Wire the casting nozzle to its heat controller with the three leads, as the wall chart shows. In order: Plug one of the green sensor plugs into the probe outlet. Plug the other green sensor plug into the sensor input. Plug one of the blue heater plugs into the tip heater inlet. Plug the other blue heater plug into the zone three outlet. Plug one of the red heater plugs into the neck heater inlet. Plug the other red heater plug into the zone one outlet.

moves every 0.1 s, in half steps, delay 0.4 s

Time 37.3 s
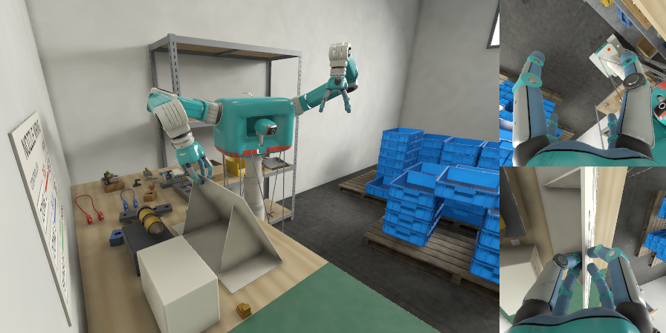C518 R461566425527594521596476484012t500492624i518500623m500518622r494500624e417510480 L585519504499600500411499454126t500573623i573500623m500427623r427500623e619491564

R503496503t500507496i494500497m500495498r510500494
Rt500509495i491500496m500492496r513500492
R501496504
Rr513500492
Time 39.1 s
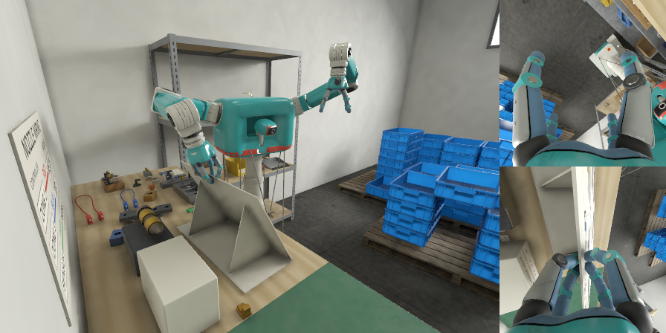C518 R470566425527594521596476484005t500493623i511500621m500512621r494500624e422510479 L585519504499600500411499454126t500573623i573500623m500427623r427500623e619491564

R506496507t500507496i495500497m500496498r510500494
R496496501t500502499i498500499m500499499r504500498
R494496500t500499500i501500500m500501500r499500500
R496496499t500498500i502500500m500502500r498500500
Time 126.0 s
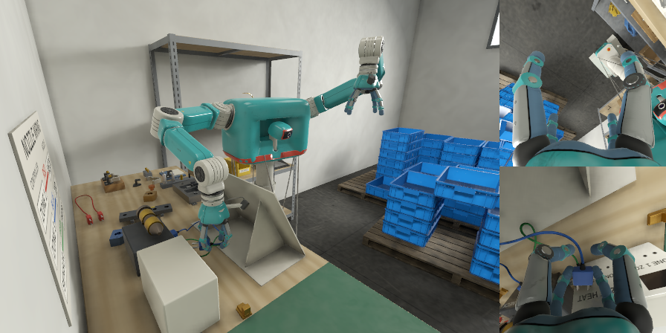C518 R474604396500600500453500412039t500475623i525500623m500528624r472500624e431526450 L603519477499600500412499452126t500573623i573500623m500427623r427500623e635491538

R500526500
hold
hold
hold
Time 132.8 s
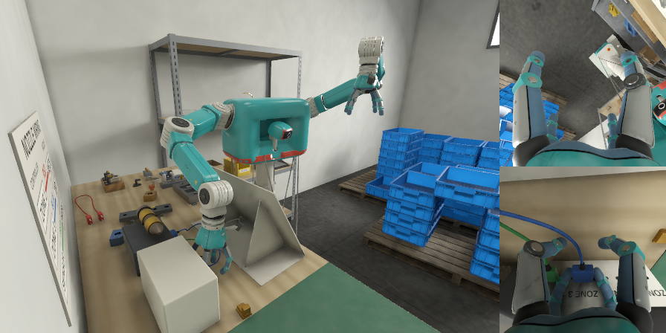C518 R469617387488599490485489402054t500461623i538500623m500529621r470500621e438534447 L603519477499600500412499452126t500573623i573500623m500427623r427500623e635491538

R512472513m500500501r503500500
R511458516t500504500i496500500m500500501r502500500
R503442526t500505500i495500500m500503502r498500501
R490434540504496499500t500505500i495500500r495500502
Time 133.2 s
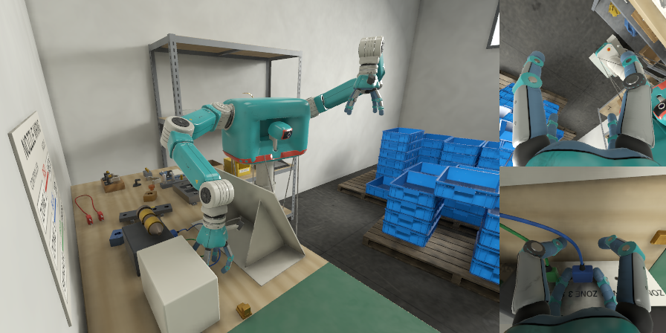C518 R470617388488599490485489402055t500461623i538500623m500530621r469500621e438534447 L603519477499600500412499452126t500573623i573500623m500427623r427500623e635491538

R467440559508482492500t500505500i495500500m500503501
R446452573515470486500t500504499i494500498m500494499r506500499e415450546
R434458577515468486500t500514495i479500492m500478492r522500492
R431458573513468488500t500504499i494500499m500494499r506500499
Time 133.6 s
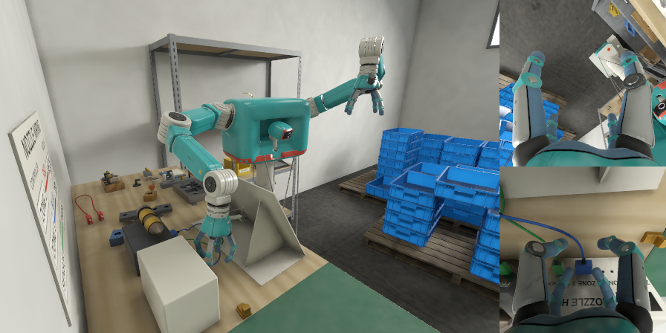C518 R473609391488599490486488402053t500464623i536500623m500531622r471500622e435528448 L603519477499600500412499452126t500573623i573500623m500427623r427500623e635491538

R430458569509468493500t500512497i484500495m500486495r514500495
R427458566504468499500t500494503i510500504m500511504r489500504
R424456561500468500500
R418456556500468500500
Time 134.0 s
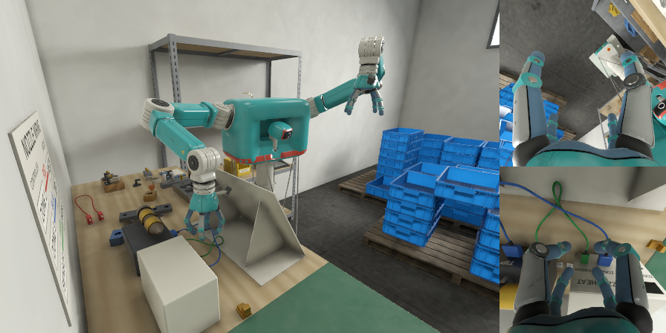C518 R463598405497600497503497400041t500471622i527500621m500526622r474500621e419518457 L603519477499600500412499452126t500573623i573500623m500427623r427500623e635491538

R414458549502468499500
R410460544502468499500
R410464535501468502500
R412468529501470502500
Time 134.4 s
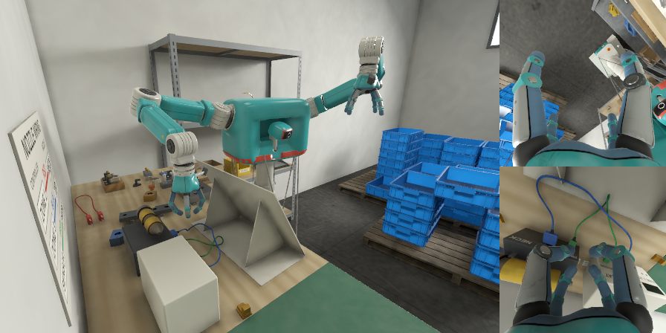C518 R448589419500600499527499404038t500473622i525500622m500525622r475500622e404509472 L603519477499600500412499452126t500573623i573500623m500427623r427500623e635491538

R427474522500476500500
R447480517500482500500
R471488508500490500500
hold
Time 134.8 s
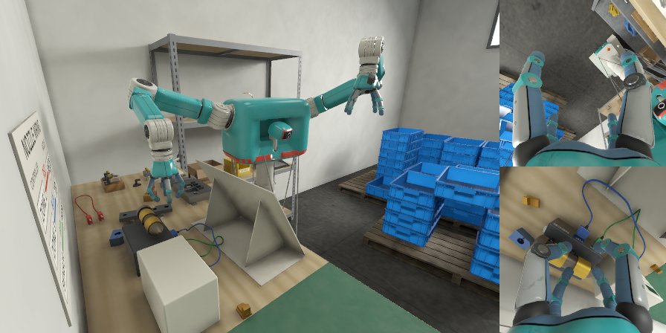C518 R429581428500600500548500413047t500470623i530500623m500530623r470500623e396501489 L603519477499600500412499452126t500573623i573500623m500427623r427500623e635491538

R498498501
hold
hold
hold
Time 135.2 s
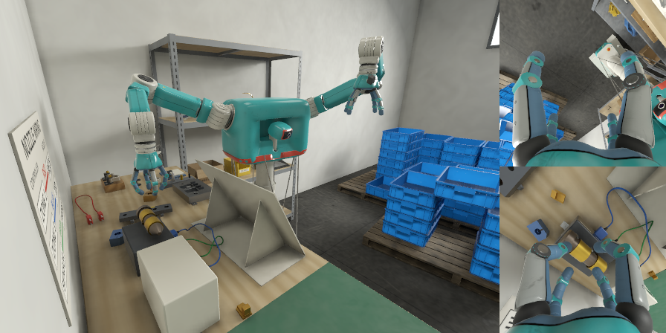C518 R417577432500600500560499420047t500470623i530500623m500530623r470500623e394498497 L603519478499600500412499452126t500573623i573500623m500427623r427500623e635491538

hold
hold
hold
R498498501 B497500500
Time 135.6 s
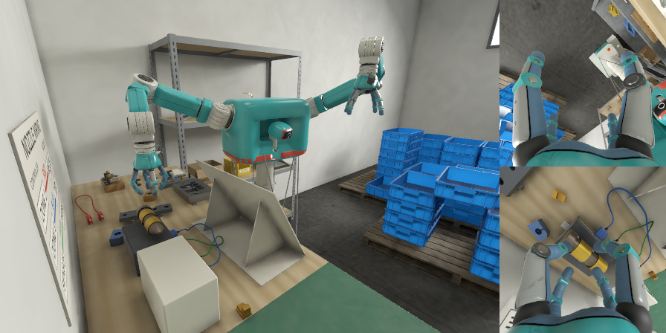C518 R417577432500600500560500420047t500470623i530500623m500530623r470500623e394498497 L603519477499600500412499452126t500573623i573500623m500427623r427500623e635491538

B488500500
B476500500
B464500500
B454500500
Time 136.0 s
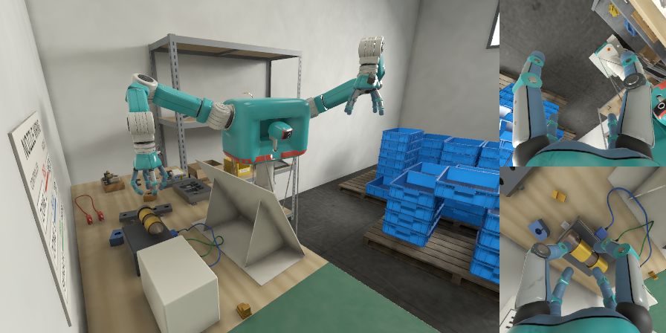C518 R417577432500600500560500420047t500470623i530500623m500530623r470500623e394498497 L603519477499600500412499452126t500573623i573500623m500427623r427500623e635491538

B445500500
R501498502 B439500500
B437500500
B437500500
